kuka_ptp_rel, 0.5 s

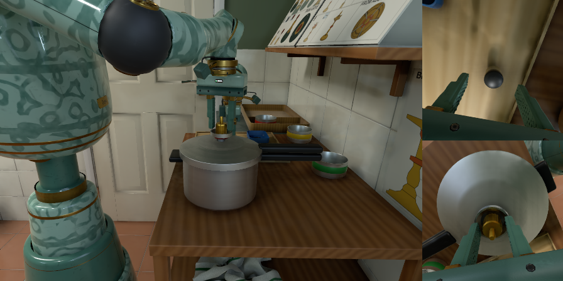R joints 66 14 -75 89 104 -119 -141, 440 -28 1030, 0 -1 -100, -95 32 -1, 37. L joints 80 33 -116 76 -111 66 -151, 486 234 907, 0 0 -100, 0 -100 0, 70. Torso joints 468. Base. Camera 415 -646 1207, 0 94 -33, 100 0 1

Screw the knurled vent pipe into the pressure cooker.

R: PTP_REL {A1 0.11, A2 -0.25, A3 0.07, A4 -0.42, A5 0.34, A6 -0.26, A7 -2.89}
R: GRIP(0.2)
